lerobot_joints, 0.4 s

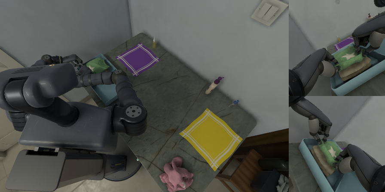R joints 68 -18 -95 81 13 -111 104, 486 170 78, 36 -11 -93, 90 -24 38, 0, tips 16 39 124, 16 55 127, 7 45 63, -11 43 56, -22 42 51. L joints 46 58 -52 82 130 -51 -59, 563 242 79, 4 -50 -87, -54 72 -44, 0, tips 16 -42 123, 16 -57 127, 6 -45 62, -10 -43 56, -22 -42 51. Torso joints 604. Base. Camera -75 -282 876, 44 4 -90, 4 -100 -2
{"right_j1.pos": 67.6, "right_j2.pos": -17.6, "right_j3.pos": -95.3, "right_j4.pos": 81.2, "right_j5.pos": 12.7, "right_j6.pos": -111.2, "right_j7.pos": 104.2, "right_grip.pos": 0, "right_thumb_x.pos": 15.6, "right_thumb_y.pos": 38.8, "right_thumb_z.pos": 123.7, "right_index_x.pos": 16.2, "right_index_y.pos": 55.4, "right_index_z.pos": 126.6, "right_middle_x.pos": 6.7, "right_middle_y.pos": 44.6, "right_middle_z.pos": 62.7, "right_ring_x.pos": -10.6, "right_ring_y.pos": 42.6, "right_ring_z.pos": 55.9, "right_little_x.pos": -22.1, "right_little_y.pos": 41.8, "right_little_z.pos": 51.0, "left_j1.pos": 45.5, "left_j2.pos": 58.1, "left_j3.pos": -52.2, "left_j4.pos": 82.4, "left_j5.pos": 129.7, "left_j6.pos": -51.4, "left_j7.pos": -59.3, "left_grip.pos": 0, "left_thumb_x.pos": 16.2, "left_thumb_y.pos": -42.3, "left_thumb_z.pos": 122.8, "left_index_x.pos": 15.9, "left_index_y.pos": -56.6, "left_index_z.pos": 126.7, "left_middle_x.pos": 6.4, "left_middle_y.pos": -45.0, "left_middle_z.pos": 62.5, "left_ring_x.pos": -10.2, "left_ring_y.pos": -43.4, "left_ring_z.pos": 55.8, "left_little_x.pos": -21.9, "left_little_y.pos": -41.8, "left_little_z.pos": 51.1, "t1.pos": 603.7, "forward.pos": 0.0, "left.pos": 0.0, "turn_left.pos": 0.0}

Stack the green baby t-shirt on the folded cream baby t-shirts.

{"right_j1.pos": 66.4, "right_j2.pos": -17.9, "right_j3.pos": -94.5, "right_j4.pos": 80.7, "right_j5.pos": 11.3, "right_j6.pos": -111.4, "right_j7.pos": 103.3, "right_grip.pos": 0, "right_thumb_x.pos": 20.6, "right_thumb_y.pos": 77.1, "right_thumb_z.pos": 100.9, "right_index_x.pos": 26.3, "right_index_y.pos": 9.4, "right_index_z.pos": 96.2, "right_middle_x.pos": 6.7, "right_middle_y.pos": 44.6, "right_middle_z.pos": 63.1, "right_ring_x.pos": -10.8, "right_ring_y.pos": 42.9, "right_ring_z.pos": 55.5, "right_little_x.pos": -21.4, "right_little_y.pos": 41.0, "right_little_z.pos": 51.7, "left_j1.pos": 45.4, "left_j2.pos": 58.5, "left_j3.pos": -52.3, "left_j4.pos": 82.5, "left_j5.pos": 129.6, "left_j6.pos": -51.6, "left_j7.pos": -59.2, "left_grip.pos": 0, "left_thumb_x.pos": 21.5, "left_thumb_y.pos": -77.6, "left_thumb_z.pos": 101.0, "left_index_x.pos": 26.3, "left_index_y.pos": -11.3, "left_index_z.pos": 98.0, "left_middle_x.pos": 6.4, "left_middle_y.pos": -45.0, "left_middle_z.pos": 62.8, "left_ring_x.pos": -10.3, "left_ring_y.pos": -43.2, "left_ring_z.pos": 55.7, "left_little_x.pos": -21.3, "left_little_y.pos": -41.0, "left_little_z.pos": 51.4, "t1.pos": 603.9, "forward.pos": 0.0, "left.pos": 0.0, "turn_left.pos": 0.0}
